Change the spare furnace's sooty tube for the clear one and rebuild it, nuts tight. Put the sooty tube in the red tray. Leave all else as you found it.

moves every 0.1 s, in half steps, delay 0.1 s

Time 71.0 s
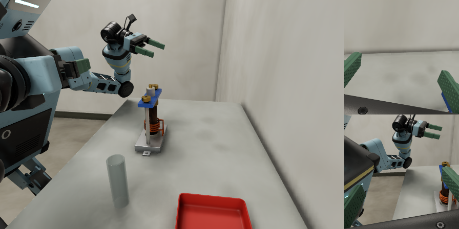C525 R449516344493507600599491507110e414577279 L490521460592529475470515406110e435574508

hold
E490501
E465504
E432507
E402510
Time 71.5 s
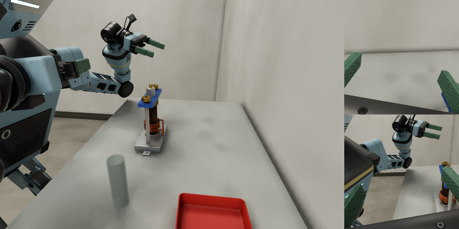C525 R449516344493507600599491507110e414577279 L490521460592529475470515406110e435574508

E385512
E385512
E403510
E436506
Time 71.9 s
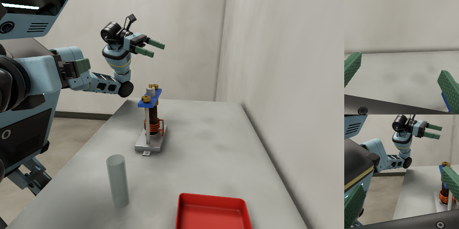C525 R449516344493507600599491507110e414577279 L490521460592529475470515406110e435574508

hold
hold
hold
hold
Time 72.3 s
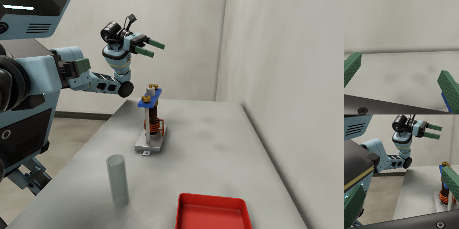C525 R449516344493507600599491507110e414577279 L490521460592529475470515406110e435574508

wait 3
R500492500e497490493 L500492500e498494501
R498478501e492472486 L498478501e498480501
R498462501499500498500e490454485 L498462501e496464501
R498452501e491442486 L498452501499500498500e495452504
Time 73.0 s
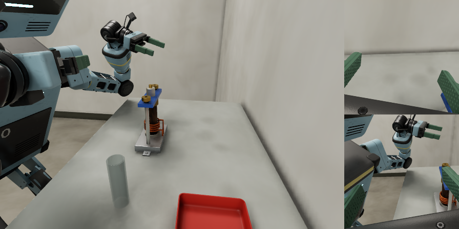C525 R449513344493507599599490508110e412572277 L490517460592529475470515406110e435569508

R498442501e493436488 L498444501e497442508
R498450501e492444490 L498450501e498448505
R499458498e492450495 L500456500e497454503
R502464499e490456497 L500462500e496462500
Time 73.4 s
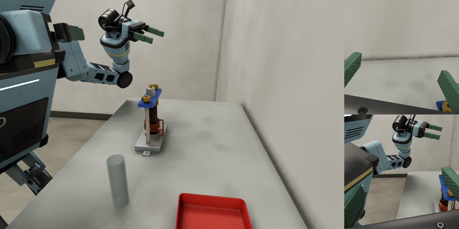C525 R448502344493508599599490508110e411561275 L490507460593528475470515406110e434560509

R500462500e489454498 L500462500e496462500
R500460500e488450496 L500460500e494458500
R502468499e484456498 L501468497e493464498
R504484499e480468499 L503484497501500502500e491482493
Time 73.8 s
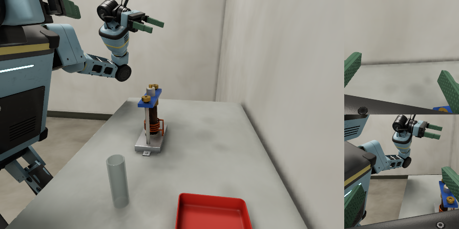C525 R448493344493508599599490508110e409551275 L490498460593528475470515406110e433551510

R506498498501500502500e487486499 L504498499e493496494
hold
hold
hold
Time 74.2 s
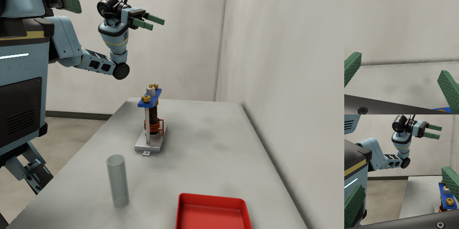C525 R449493344493507600599491508110e406547274 L490497459592529475470515406110e432549508

hold
R503506490496510500500 L504508488497502503500
R507514478492520501500 L508520471491504505500
R511526462488534502500 L515534449486506509500
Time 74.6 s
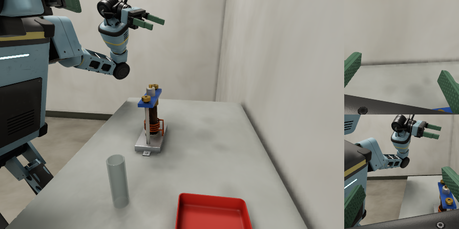C525 R449493343496508600599491505110e405547273 L491497459592530474469514406110e432549509

R517534449484546504500 L519548433482508513500
R519540439483554506500 L521554421480508516500
R521540436482554509500 L522554419484508519500
R519538437482552509500 L521548421494510517500
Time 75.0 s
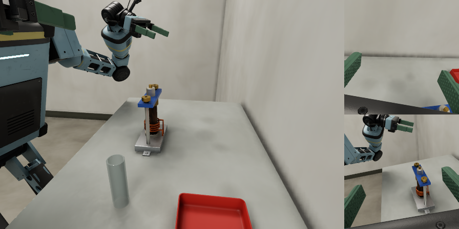C525 R453500333527519594596493474110e392548262 L495507445587534466464499407110e433551507

R516536440485550510500 L520542424502510516500
R515536443487546511500 L520538428508510514500e538450494
R513534446489544511500 L519534433511510513500e552470474
R513534446490544512500 L518532431511510513500
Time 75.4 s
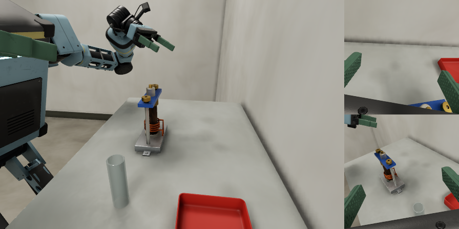C525 R456508320557533575581495441110e378544252 L500517428580545460458493409110e439541507

R513536439489548515500 L520534424514512514500
R514538430489554517500 L523540414517514517500
R513542429492556518500 L523540414516512515500
R511542429495556519500 L519536422514512514500
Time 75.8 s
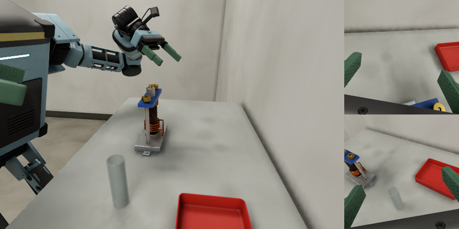C525 R459516306576545547554496416110e368539247 L505525412571558459451497413110e454542492

R507540429497556520500 L515528443511510511500
R505540430497556520500 L508518465507506506500
R506540431500556522500 L502508484503502503500
R504536438501552519500
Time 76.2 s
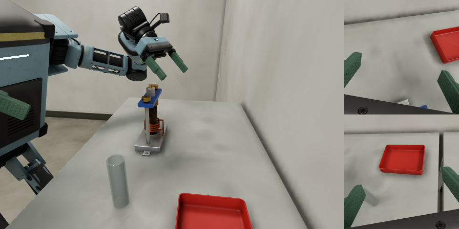C525 R461526289580560508510499401110e367536246 L508532398562567459445500416110e463544478

R503528452501538515500
R501518470502524510500
R499508485500512504500
hold
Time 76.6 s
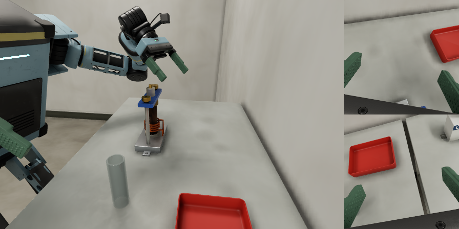C525 R462531280574567489486500401110e369536246 L508532398562567459445500416110e463544478

R500500500500500500500
hold
hold
B500504504
B500511511
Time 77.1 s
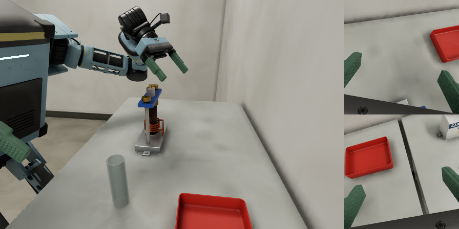C525 R462531279573567488484500401110e370536247 L508532398562567459445500416110e463544478

B500517519
B500523525
B500528530
B500532534
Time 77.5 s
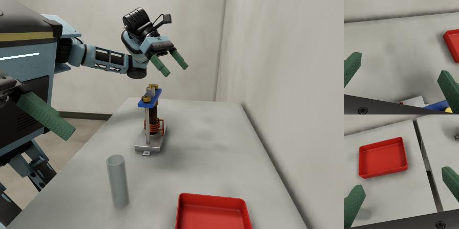C525 R471532294574567493490500400110e379536254 L510532415565567463451500413110e460544490

L501500502 B500534536
B500534536
B500532534
B499530532
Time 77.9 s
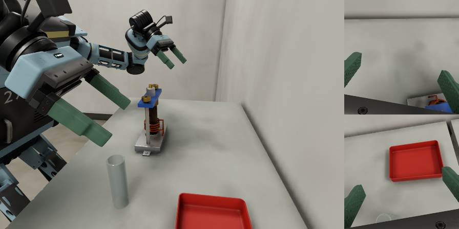C525 R486531321574567501501500400110e398536271 L511532446568567470460500408110e454544514

B499526528
B500521523
B500515517
B500508509
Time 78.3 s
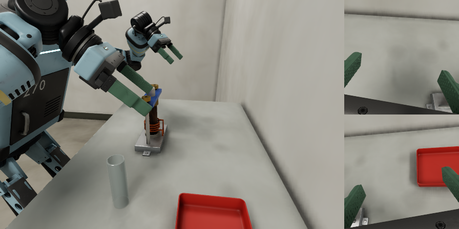C525 R494531342574567506509499400110e412536286 L509532469570567476468500405110e446544533

hold
hold
hold
hold
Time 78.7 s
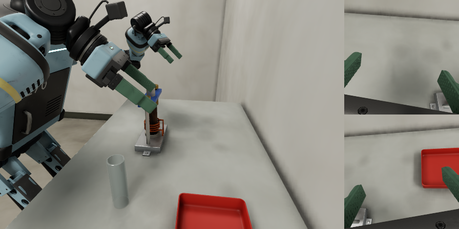C525 R495531344574567507510500401110e415536288 L509532471570567477469500405110e445544536

hold
R499500512507506505460
R496502523516514514460
R494506543527526523460
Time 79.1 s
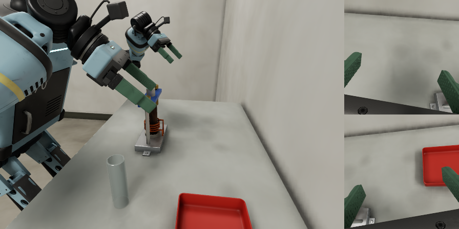C525 R495532345572569507507504400103e416536289 L509532471571567477469500405110e445544536

R492506559536538532460
R491506567538544536469e568474551
R491506567534548539500e557448540
R489506566530552539500e550438539
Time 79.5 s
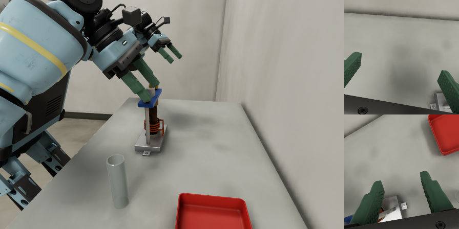C525 R493533358556582508475527407051e429534299 L509532471570567477469500405110e445544536

R487504568528556539500e547438541
R489504568524558538500e543436546
R489504568518558538500e537434546
R489502568514560537500e534432551
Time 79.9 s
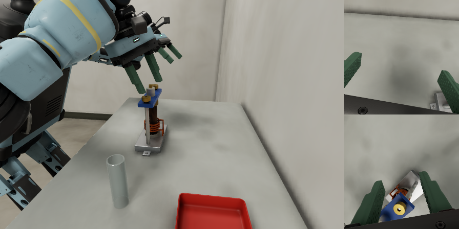C525 R491534373533594506432528433051e440521308 L509532471570567477469500405110e445544536

R489502568510562535500e530430557
R489502566506560534500e524432558
R488500562501556532500e518430560
R491502545499544524500e511448547
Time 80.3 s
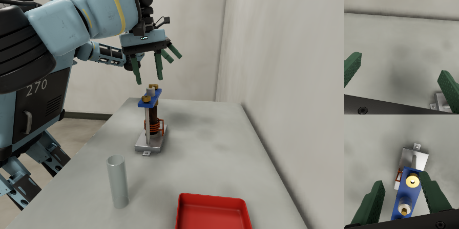C525 R488535387509600502404509472051e446505321 L509532471571567477469500405110e445544536

R495500529499530514500e505464532
R497502514499514506500e502482516
hold
R500500500500500500500
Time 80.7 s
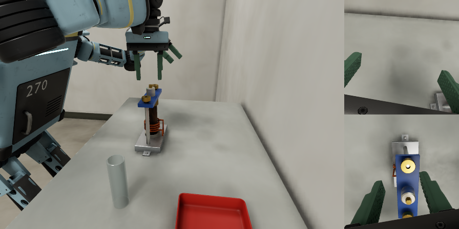C525 R487535393500600500400500490051e448496329 L509532471571567477469500405110e445544536

hold
R500502500
R498512500500504500500e495492494
R494526499500510500500e493492489
R488542499500516500500e494504485
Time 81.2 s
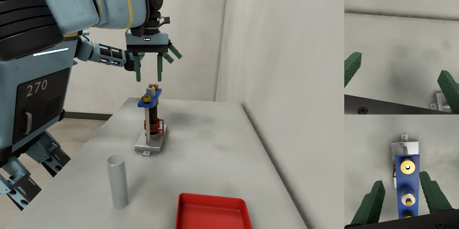C525 R487537393500600500400500493051e448496328 L509531471571567477469500405110e445544536

R486558499500518500500
R490556499500514500500
R494548501502508500500
R498536500
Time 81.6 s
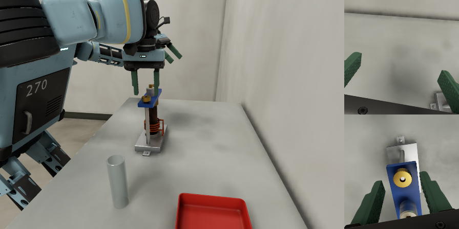C525 R484549393500600500400500504051e447500325 L509532471570567477469500405110e445544536

R500522500500502500500
R500510500
hold
R500500500
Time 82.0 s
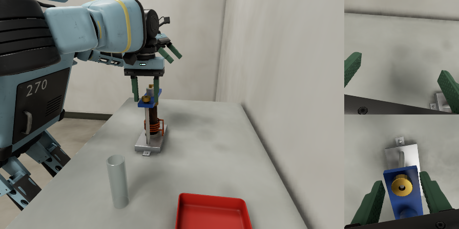C525 R484552393500600500400500505051e448501325 L509532471571567477469500405110e445544536

R500500500500500500460
R500500500500500500460
R500500500500500500460
R500500500500500500466
hold
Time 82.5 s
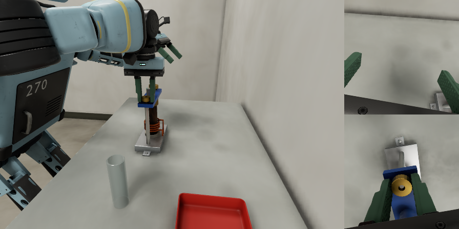C525 R484552393500600500400500505027e448502325 L509532471571567477469500405110e445544536

hold
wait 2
R502500500500454500500
R502498500500406500500
R502498500500390500500
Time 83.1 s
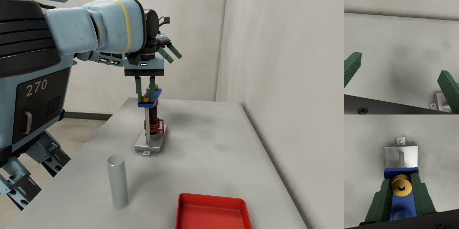C525 R484552393500600500402500482027e448502325 L509532471571567477469500405110e445544536

R502498500500390498500
R502498500500390498500e500502500
R502498500500388498500
R502498500500390498500
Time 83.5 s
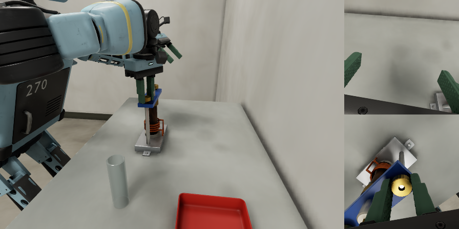C525 R484552393499600500448500415027e448504325 L509531471571567477469500405110e445544536

R502498500500390498500
R502496500500390498500
R502496500500390498500
R502496500500390498500
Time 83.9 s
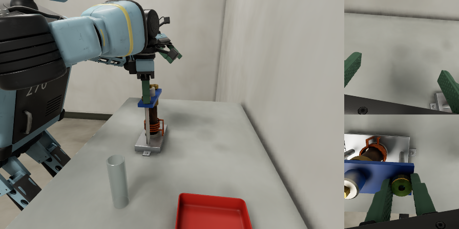C525 R484552393500600499527500404027e449506325 L509532471570567477469500405110e445544536

R502496500502390498500
R502496500502390498500e500500498
R502496500500388498500
R502494500500388500500
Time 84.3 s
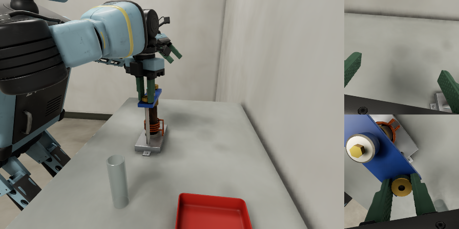C525 R484552393500600500589500455027e449508325 L509532471570567477469500405110e445544536

R502494500500388498500
R502494500500388498500
R502494500500390498500
R502494500500392498500
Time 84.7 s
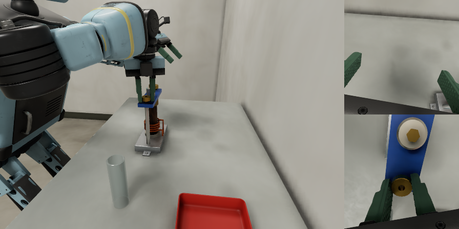C525 R484552393500600500593500537027e449509325 L509531471571567477469500405110e445544536

R502494500500390498500e500496502
R502494500500390498500
R502492500502388498500
R502492500502390498500
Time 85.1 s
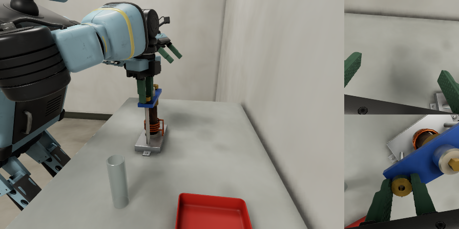C525 R484552393500600500536500593027e449510326 L509532471570567477469500405110e445544536

R502492500500390498500
R502492500500388498500
R502492500502396498500
R502492500502436498500
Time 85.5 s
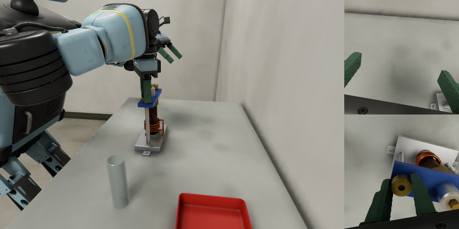C525 R484552393499600500455500590027e449512326 L509532471570567477469500405110e445544536

R502492500500478498500
R502492500500496500500
hold
hold
R502492500500502498511
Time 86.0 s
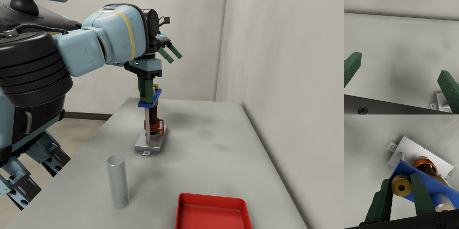C525 R484552393499600500439500579027e450512326 L509532471571567477469500405110e445544536

hold
R500496500500500500500
hold
R498500500500508502500
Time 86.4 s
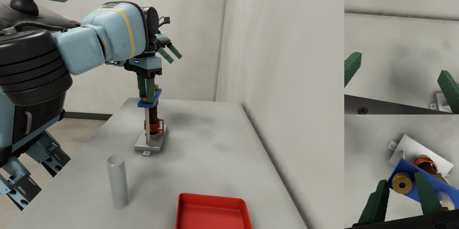C525 R484551393500600500439500580038e449512326 L509532471570567477469500405110e445544536

R498500500500546500500e498490496
R500500500500586500500
R500500500500604500500
R500502500500610500500
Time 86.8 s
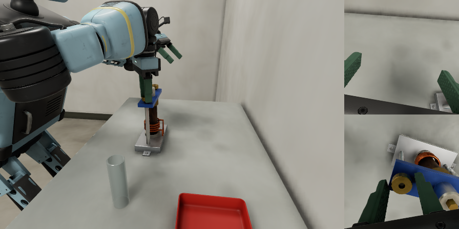C525 R484551393500600500469500595038e449510326 L509532471570567477469500405110e445544536

R500502500502610500500
R500500500502610500500
R500500500500610502500
R500500500500608502500
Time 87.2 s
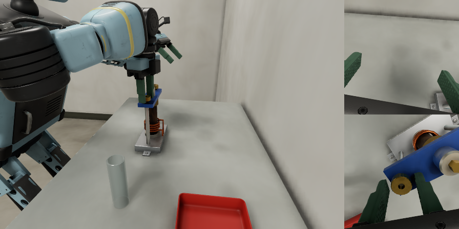C525 R484551393500600500549500587038e449510325 L509532471570567477469500405110e445544536

R500500500500608500500
R500500500500608500500e498488498
R500500500500608500500
R500500500500608500500
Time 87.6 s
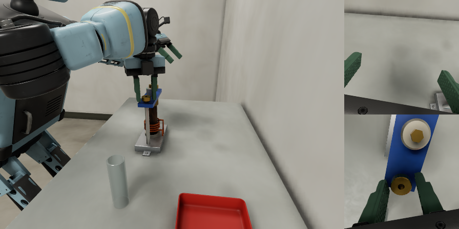C525 R484551393500600500597500524038e449509325 L509532471570567477469500405110e445544536

R500502500500610500500
R500500500500610500500
R500500500500608500500
R500500500500610500500
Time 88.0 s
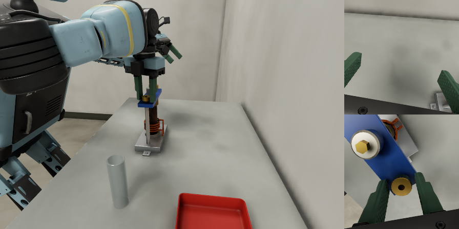C525 R484551393500600500578500437038e449507325 L509532471570567477469500405110e445544536

R500500500502610500500e498488498
R500500500502610500500
R500502498500608502500
R500500500500608502500
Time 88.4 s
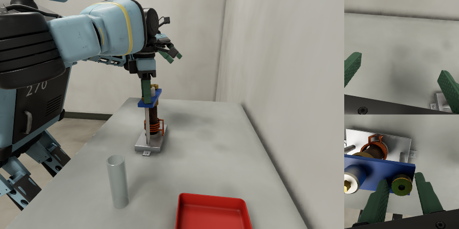C525 R484552393500600500517500401038e448506325 L509532471570567477469500405110e445544536

R500500502500608500500
R500500500500608500500
R500502500500608502500
R500502500500610502500
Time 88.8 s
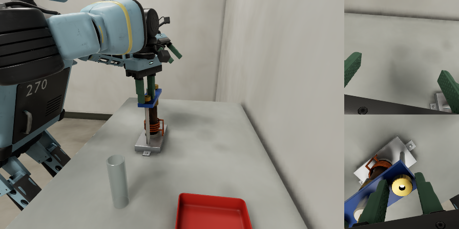C525 R484552393500600500440500420038e448504325 L509532471571567477469500405110e445544536

R500500500500610500500e498484502
R500500500500602500500
R500500500500564500500
hold
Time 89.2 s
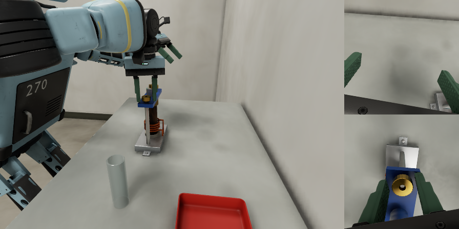C525 R484552393500600500401500489038e448502325 L509532471571567477469500405110e445544536

hold
R500500500500500500462
hold
hold
